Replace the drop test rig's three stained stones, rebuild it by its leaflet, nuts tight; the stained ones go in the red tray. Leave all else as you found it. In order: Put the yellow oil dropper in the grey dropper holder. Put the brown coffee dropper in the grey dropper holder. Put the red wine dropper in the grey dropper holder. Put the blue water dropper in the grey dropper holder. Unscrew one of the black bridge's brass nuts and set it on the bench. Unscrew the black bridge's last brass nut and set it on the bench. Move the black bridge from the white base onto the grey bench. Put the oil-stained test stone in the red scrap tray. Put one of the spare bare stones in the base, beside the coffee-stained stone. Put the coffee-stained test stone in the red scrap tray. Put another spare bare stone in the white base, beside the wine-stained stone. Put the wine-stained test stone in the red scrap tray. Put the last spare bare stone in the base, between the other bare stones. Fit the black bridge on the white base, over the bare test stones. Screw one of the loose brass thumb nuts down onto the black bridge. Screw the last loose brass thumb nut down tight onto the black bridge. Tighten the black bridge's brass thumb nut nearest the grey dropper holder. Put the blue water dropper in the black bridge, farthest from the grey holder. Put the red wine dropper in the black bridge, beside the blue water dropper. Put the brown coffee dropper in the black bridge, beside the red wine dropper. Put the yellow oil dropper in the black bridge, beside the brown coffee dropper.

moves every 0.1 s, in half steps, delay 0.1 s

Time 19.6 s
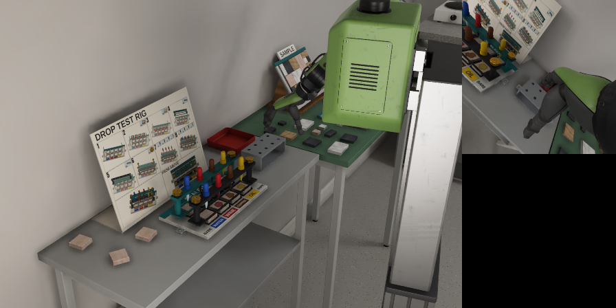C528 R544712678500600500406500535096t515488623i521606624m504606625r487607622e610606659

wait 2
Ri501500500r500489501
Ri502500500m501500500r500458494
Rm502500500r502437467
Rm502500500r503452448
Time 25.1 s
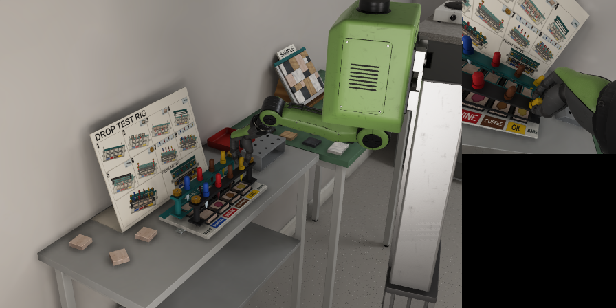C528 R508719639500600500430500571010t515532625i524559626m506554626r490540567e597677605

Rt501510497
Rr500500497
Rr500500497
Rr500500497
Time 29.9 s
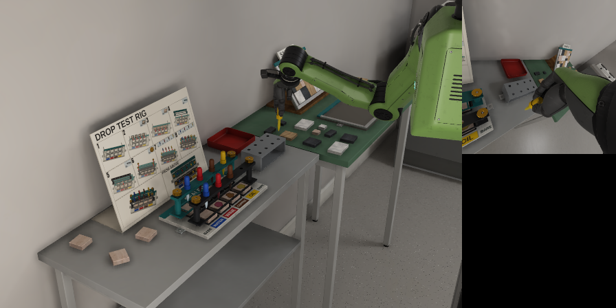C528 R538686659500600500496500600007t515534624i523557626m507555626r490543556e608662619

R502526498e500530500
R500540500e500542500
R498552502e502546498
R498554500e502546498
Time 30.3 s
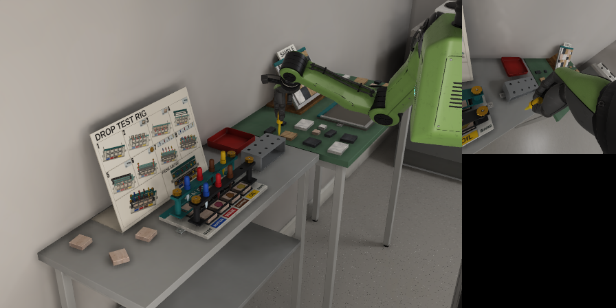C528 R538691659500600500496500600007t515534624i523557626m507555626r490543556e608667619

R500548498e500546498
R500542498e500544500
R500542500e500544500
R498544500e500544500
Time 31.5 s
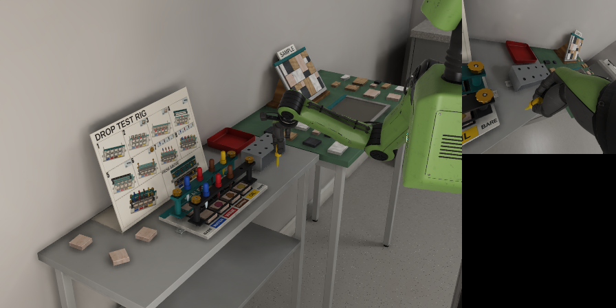C528 R538720659500600500496500600007t515534624i523557626m507555626r490543556e609695618

R500524498e496534504
Re496518502
hold
hold
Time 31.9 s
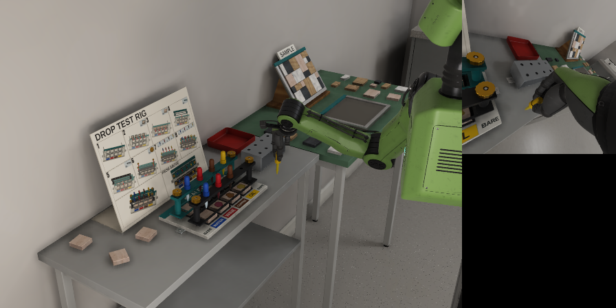C528 R538726659500600500496500600007t515534624i523557626m507555626r490543556e608702619

hold
hold
R496482528500512500500
R495462558500522500500i499491497m499497498
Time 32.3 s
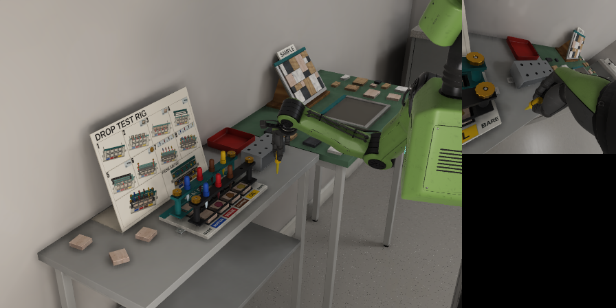C528 R538725659500600500496500600007t515534624i523557626m507555626r490543556e608701619

R491456588500526500500
R490464602500522500500
R492466612500514500500
R492466612502506500500
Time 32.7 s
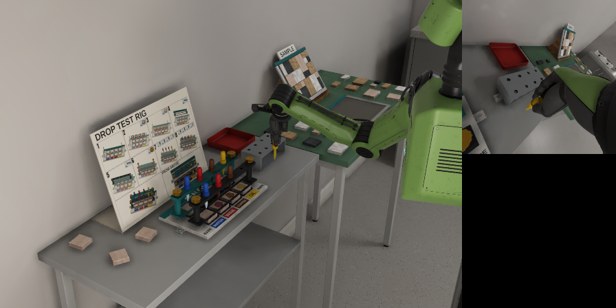C528 R536718674500600500512500599006t515535624i525557626m506554625r490543556e600694625

R491466614502498500500
R492468612502492500500
R492468610502484500500m500498500
R492476602502478500500
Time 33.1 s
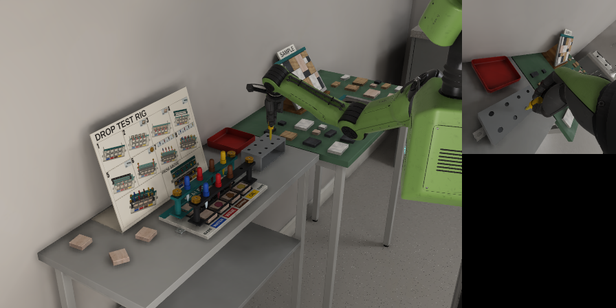C528 R534711697500600499512501599006t515535624i525557626m506554625r490543556e591681631

R494510570502482500500
R498542536502488500500
R497542512
hold
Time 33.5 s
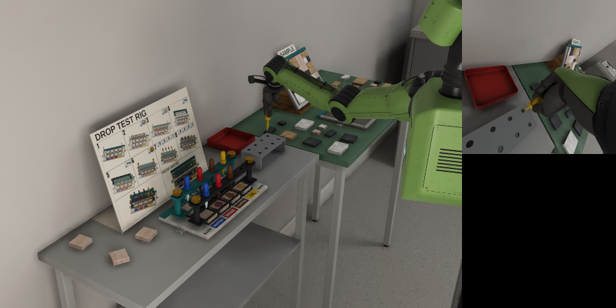C528 R533713712501600499501501600006t515535624i525557626m506554626r490543555e584671634

hold
R500500498502500500500
hold
hold
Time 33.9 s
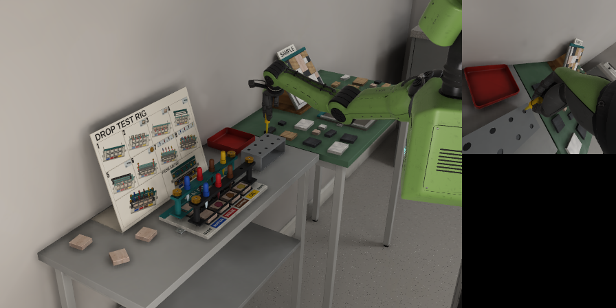C528 R533715713500600500500500600006t515535624i525557626m506554626r490543555e585672634

hold
R502510498500502500500
R506522496
R504536496
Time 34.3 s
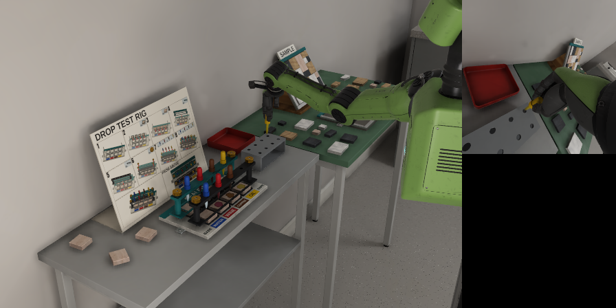C528 R534716712500600500501500600006t515535624i525557626m506554626r490543555e585672634

R502546498500498500500
R498552500500496500500
R498550498500494500500
R498530498
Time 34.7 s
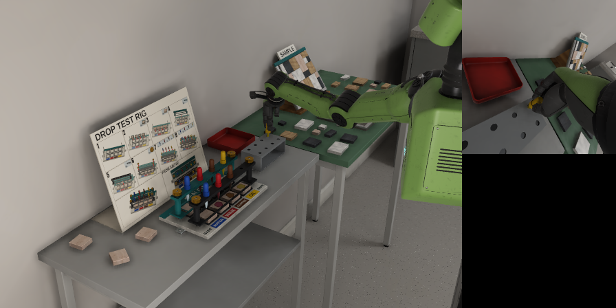C528 R534726712500600500499500600006t515535624i525557626m506554626r490543555e585674633

R500510500
hold
hold
Rt502508498i498492498m500499499
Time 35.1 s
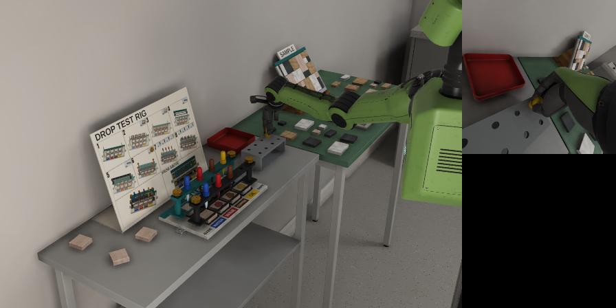C528 R534728712500600500497500600006t515535624i525557626m506554626r490543555e584675632

Rt501503499i499497499
Rt500499500i500501500m500501500
Rt500498500i500502500m500502501
Rt500497500i500504500m500504501
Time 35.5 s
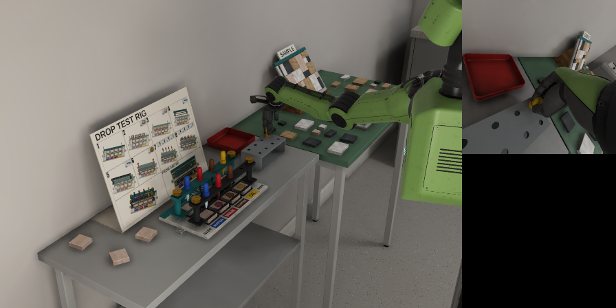C528 R534728712500600500497500600009t514533625i525558626m506555625r490543555e585675632

Rt500496500i500504500m500505500
Rt500494500i500508499m500510499r500498504
Rt501497500i499505499r500499505
R500500498r500500506
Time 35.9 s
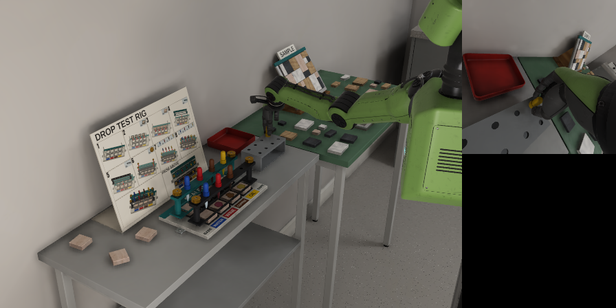C528 R534728712500600500497500600021t514528625i525565626m506563625r490542558e585675632

Rr500499506
hold
R500500500r500499503
hold
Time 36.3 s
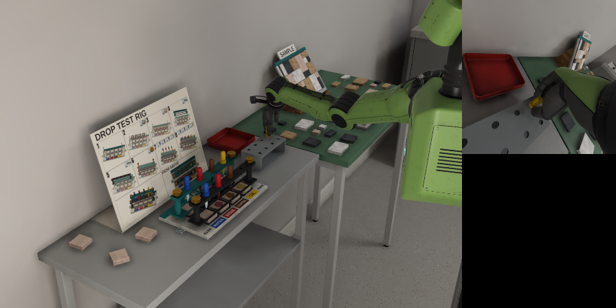C528 R534728712500600500498500600024t515527625i524566625m506566625r490540565e585675632

hold
R498466500500502500500
R494436498500504500500
R487422479500506500500
R479434453500504500500
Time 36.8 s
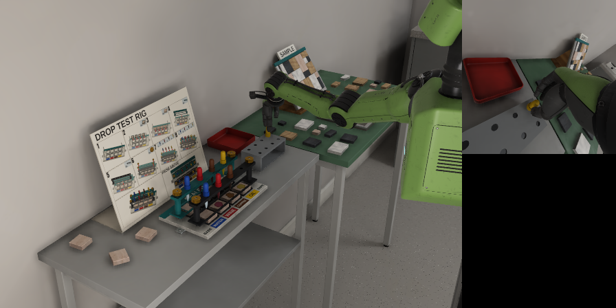C528 R533722712500600500499500600024t515527625i524566625m506566625r490540566e585674633

R470456426500498500500
R463478408500492500500
R460490398498488500500
R458490397498482500500
